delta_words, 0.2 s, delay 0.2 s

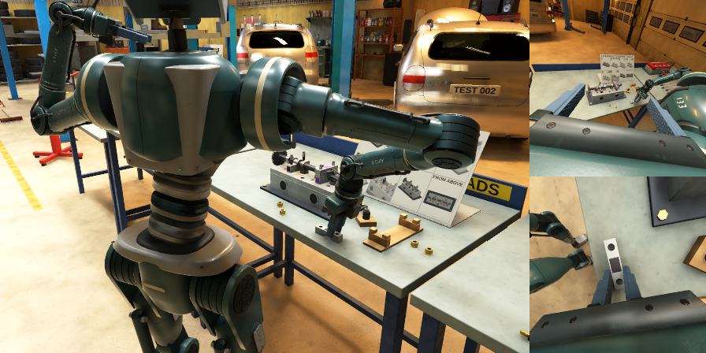R 188 527 981, -18 96 19, 75 1 66, 20. L -330 23 1158, 94 31 16, 17 0 -99, 110. Base. Camera 554, 0 35 94, 100 1 0

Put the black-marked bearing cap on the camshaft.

R left 1 up 24 tipnear 1 cw 5 tipleft 1 close 10
